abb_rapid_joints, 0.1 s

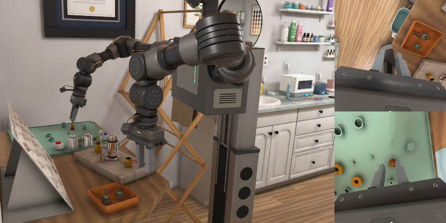R joints 100 64 -124 89 -50 0 -71, 547 -528 75, 28 3 -96, 12 -99 0, 26. L joints 118 53 -128 128 -69 4 6, 408 359 161, 0 0 -100, 43 -90 0, 28. Torso joints 783. Base. Camera 662 1221 550, -33 -91 -24, -94 34 3
T_ROB_R: MoveAbsJ [100.2,63.9,-124.2,88.7,-49.5,-0.1,-71.5], vmax, fine, tool0;
T_ROB_R: g_MoveTo 25.9;
T_ROB_L: MoveAbsJ [118.3,53.1,-127.8,128.4,-68.6,4.3,5.9], vmax, fine, tool0;
T_ROB_L: g_MoveTo 27.9;
Set_torso [783.2];
Set_base [0.0,0.0,0.0];

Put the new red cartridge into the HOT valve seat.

T_ROB_R: MoveAbsJ [101.2,59.5,-126.0,82.8,-54.4,6.6,-78.9], vmax, fine, tool0;
T_ROB_R: g_MoveTo 28.9;
T_ROB_L: MoveAbsJ [118.3,53.2,-127.8,128.4,-68.6,4.3,5.8], vmax, fine, tool0;
T_ROB_L: g_MoveTo 28.4;
